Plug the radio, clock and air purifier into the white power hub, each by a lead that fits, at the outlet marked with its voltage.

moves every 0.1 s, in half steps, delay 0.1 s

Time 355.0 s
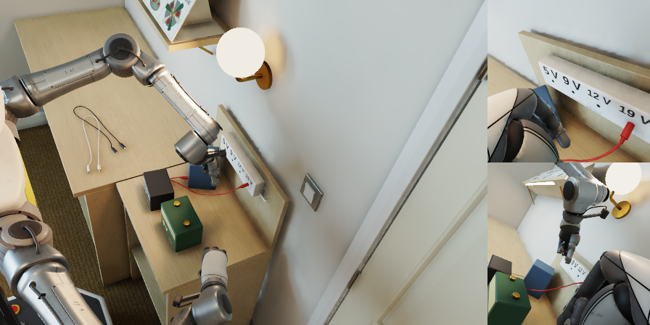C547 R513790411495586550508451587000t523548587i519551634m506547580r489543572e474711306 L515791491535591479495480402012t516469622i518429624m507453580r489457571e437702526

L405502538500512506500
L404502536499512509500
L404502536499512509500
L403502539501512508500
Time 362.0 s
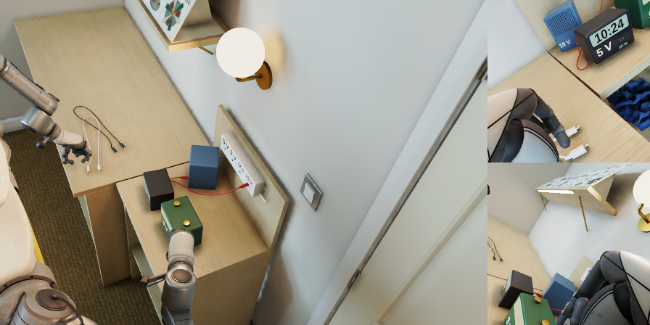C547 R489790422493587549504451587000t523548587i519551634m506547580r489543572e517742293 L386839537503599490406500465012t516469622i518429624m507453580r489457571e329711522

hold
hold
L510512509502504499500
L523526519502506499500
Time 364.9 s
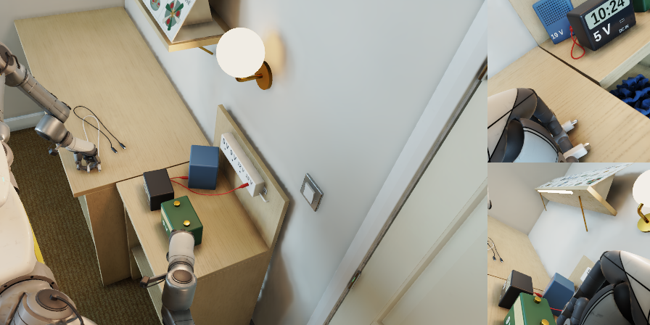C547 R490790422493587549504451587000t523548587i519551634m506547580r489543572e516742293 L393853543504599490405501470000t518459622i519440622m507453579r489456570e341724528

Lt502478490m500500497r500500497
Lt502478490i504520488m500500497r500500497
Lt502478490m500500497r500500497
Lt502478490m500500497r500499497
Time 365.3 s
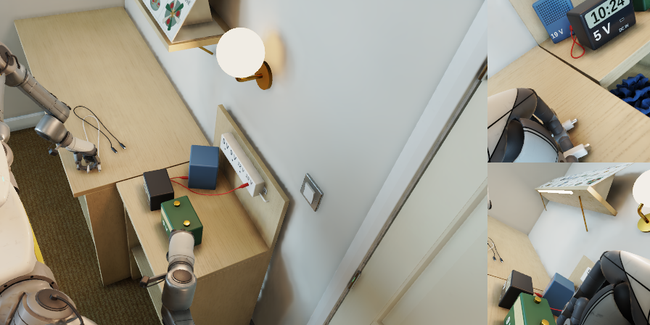C547 R490790422493587549504451587000t523548587i519551634m506547580r489543572e516742293 L393853543504599490405500470000t518458622i520440622m507453574r489456566e341724528

Lt502478490m500500497r500499497
Rt499500508i498510503 Lt502478490m500500497r500499497
Rt496492531i497529505 Lt502478490m500500497r500499497
Rt490468545i497545503 Lt502478489m500499497
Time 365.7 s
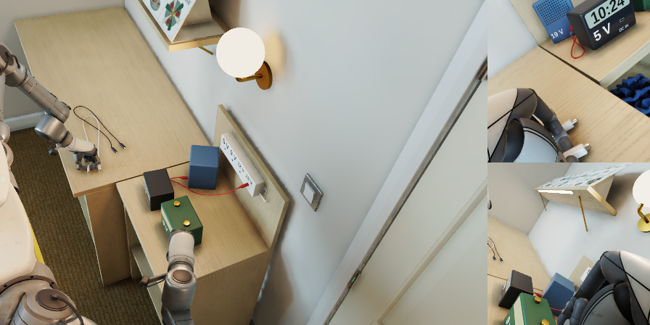C547 R490790422493587549504451587000t522548591i518555636m506547580r489543572e516742293 L393853543503599490405500470000t518458622i520440623m507453570r489455562e341724528

Rt488449537i499550497 Lt502479489r500499499
Rt490451517i500534496 Lt502479489r500499499
Rt495472502i500520495 Lt502479490
Rt498488498 Lt502478490
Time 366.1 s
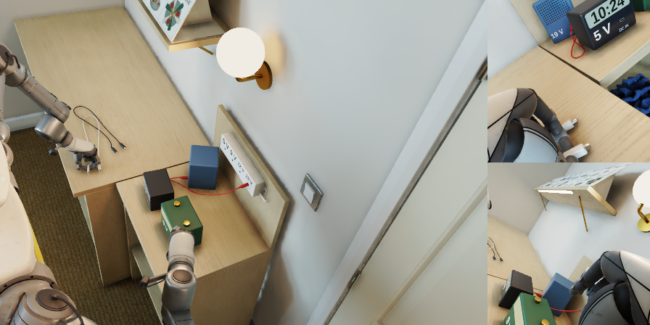C547 R490790422493587549504451587064t510497635i516607636m506547580r489543572e516742293 L393853543504599490405500470000t518458622i520440623m507452568r489454560e341724528

Lt502478490
Ri500502500 Lt502478489
Lt502479489
Lt502479489
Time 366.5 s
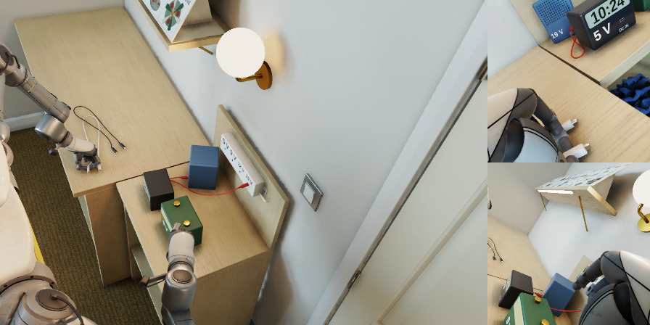C547 R490790422493587549504451587073t509491633i516613634m506547580r489543572e516742293 L393853543503599490405500470000t518458622i520440623m507452568r489454560e341724528

R498500501499502503500t500503501i500493502 L499496498t502478490
R491502521494504511500t501507501i500490502 L499478498t502478490
R486504545490508522500t501510501i500489501 L501456497t502478489
R482504560487512527500t502511500i500490500 L504444494t502479489
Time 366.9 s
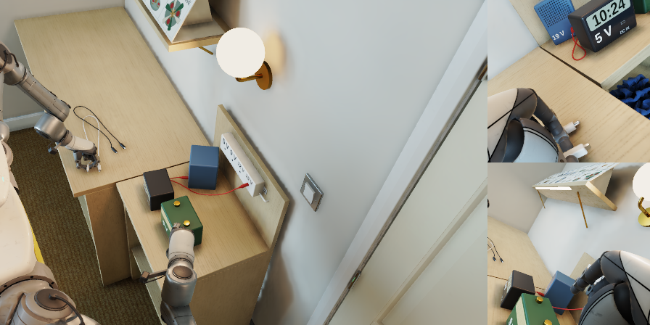C547 R488790425488588547508454589064t509495634i516604636m506547580r489543572e518742296 L393850543503599490405500470000t518458622i520440623m507452568r489454560e340722528

R479504563485514530500t501509499i500491499 L512442486496496500500t502479489
R479506563485514530500t501508500i500490500 L531448470491490499500t502478489
R480506565485512530500t501509500i500490500e524490592 L549454456487484499500t502478489
R480506565485512530500t502510500i500489500e518488594 L561458444482480499500t502478489
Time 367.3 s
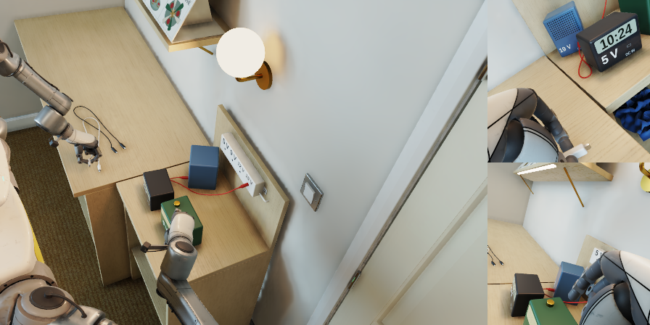C547 R484792439472588538526469591047t511507634i516592636m506547580r489543572e525741314 L398839539505599486406500465000t518458622i520440623m507452568r489454560e338713525

R481506564485514530500t502510500i500489500e513490588 L568462439480478498500t502479489
R481506562485514530500t501509500i500489500 L571462436477476497500t502479489
R481506562485514530500t501508500i500489500 L569462436477476497500t502478489
R479506563485514530500t501507500i500494500 L569462436480478498500t502478489
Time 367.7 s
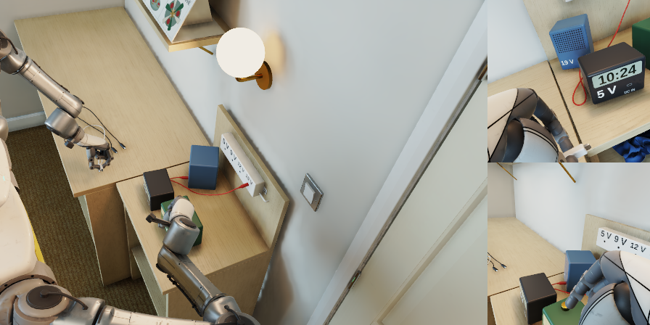C547 R479794453455584531540488591028t513518634i516579636m506547580r489543572e528739333 L413831525510595472414494450000t518458622i520440623m507452568r489454560e341708525

R480508565485514530500t501508500i500495500 L571464436480478498500t502478489
R480506565486514530500t500498500 L568464435479476496500t502479489
R481508562486514530500t500507498i501488497m500500499r500501498 L568462435479476496500t502479489
R480508561485514530500t500501500i500498500m501500500r500501500e487488577 L568462435479476496500t502478489
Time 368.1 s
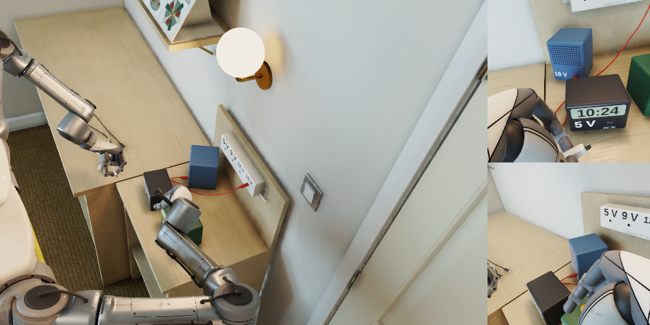C547 R474796468439574527549509587020t514524634i517573636m506547580r489543572e527739350 L428823512518590460424487437000t518458622i520440623m507452568r489454560e343710526

R480508561485514530500t501504500m500500501 L568462435479476496500t502478489
R484506555487512525500t500502501i499505501m500500501r500500501 L569464436481478495500t502478489
R486506543491510519500t500506499i500495498m500500499r500500499 L569464436481478497500t502479489
R491502521496506510500t500502500i499501500m500500499r500499500 L565464438481478497500t502479489
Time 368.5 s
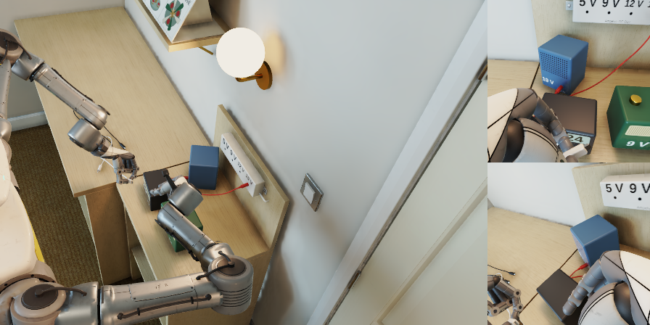C547 R469798481426563525552530580015t515528634i517571635m507547581r489544572e524736365 L443815498527583451435478427000t518458622i520440623m507452568r489454560e348715529

R497498503i500502500 L559466440481480497500t502479489
Rm500500501 L547474452486484497500t502478489
L531482465490488498500t502478489
L516490482t502478489
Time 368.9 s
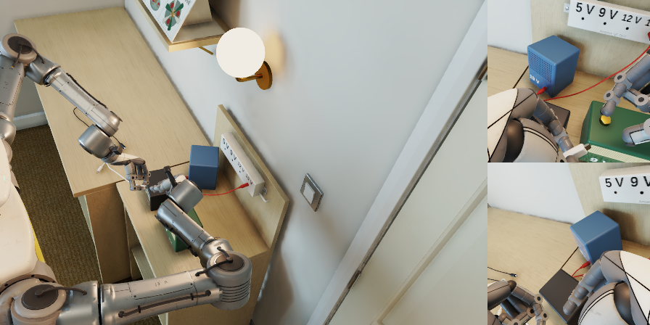C547 R469798483425560526553532579013t515530634i517571635m507547580r489543572e523737368 L455809487536576445445470422000t518458622i520440623m507452568r489454560e358719531

Lt502479489
L499498498500500500500t502479489
Lt502479489
Lt502478489
Lt502478489
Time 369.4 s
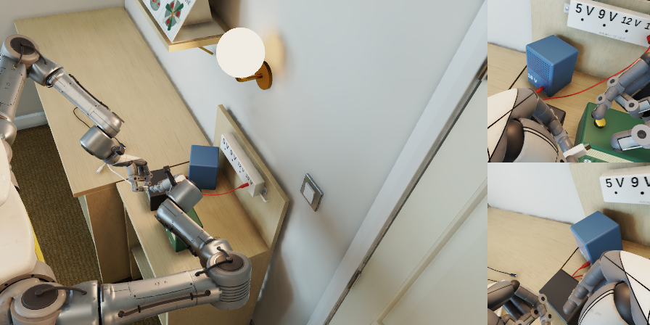C547 R469798483425561526553532579014t515530634i517572635m507547581r489543572e523737368 L457808486537575445447469422000t518458622i520440623m507452568r489454560e360720531

Lt502479489
R490504498499504498500 Lt502479489
R476514499500510496500 L498498496t502479489
R470518502502512495500 Lt502478489
R473516503503510497500 Lt502478489
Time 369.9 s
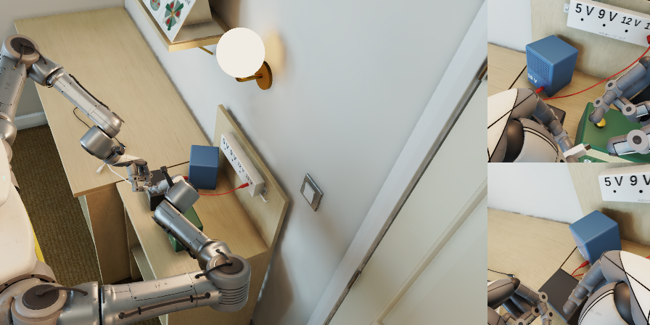C547 R467799483427562528556532577014t515530634i517572635m507547581r489543572e522742368 L457808486537575445447469422000t518458622i520440623m507452568r489454560e360720531

R477514503 Lt502479489
R480514504500502500500 Lt502479489
R486510504 Lt502479489
Lt502478489
